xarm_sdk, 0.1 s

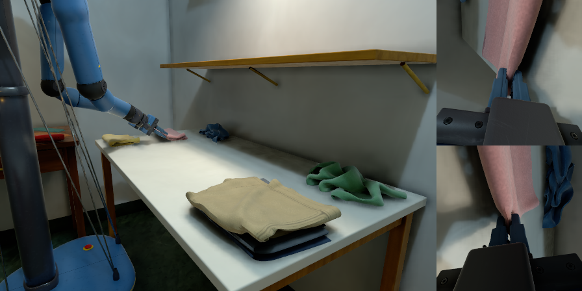R 498 91 42, 81 0 -59, 59 0 81, 9. L 497 285 43, 81 0 -59, -59 0 -81, 10. Base. Camera -36 -1271 350, 52 82 -25, 84 -54 0
right.set_servo_cartesian([497.5, 90.8, 42.2, 126.2, 0.1, 90.1])
right.set_gripper_position(77)
left.set_servo_cartesian([497.0, 284.9, 43.5, -126.1, -0.1, -89.9])
left.set_gripper_position(92)
base.move(0.0, 0.0, 0.0)

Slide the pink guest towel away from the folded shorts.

right.set_servo_cartesian([490.3, 90.7, 34.8, 125.1, 0.2, 90.1])
right.set_gripper_position(42)
left.set_servo_cartesian([489.0, 285.3, 36.1, -125.7, -0.1, -89.9])
left.set_gripper_position(46)
base.move(0.1, 0.0, 0.0)
